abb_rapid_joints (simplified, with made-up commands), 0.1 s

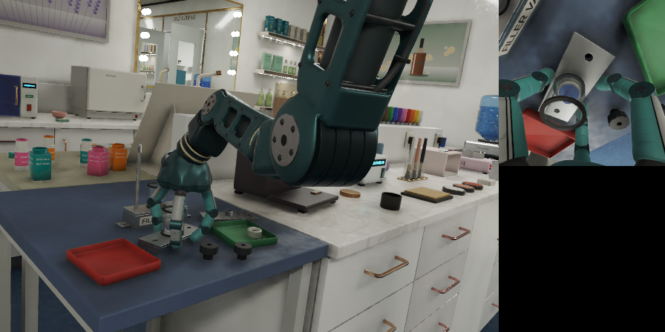R joints 48 11 88 24 -65 142, 391 -288 894, 1 -1 -100, -97 24 -1, 55, tips 0 -49 153, 24 14 150, -25 15 150. Torso joints 814. Camera 104 344 1160, 26 -95 -18, -95 -28 11
MoveAbsJ [48.2,10.7,87.8,23.7,-65.0,142.1], v10, fine, tool0;
g_MoveTo 54.5;
Set_thumb [0.0,-49.4,152.6];
Set_index [24.3,14.0,149.8];
Set_middle [-25.4,14.6,150.3];
Set_torso [813.7];

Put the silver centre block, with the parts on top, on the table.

MoveAbsJ [48.2,11.1,87.3,23.6,-65.4,142.2], v20, fine, tool0;
g_MoveTo 56.8;
Set_thumb [0.0,-50.4,152.6];
Set_index [26.3,15.0,149.8];
Set_middle [-27.4,15.6,150.3];
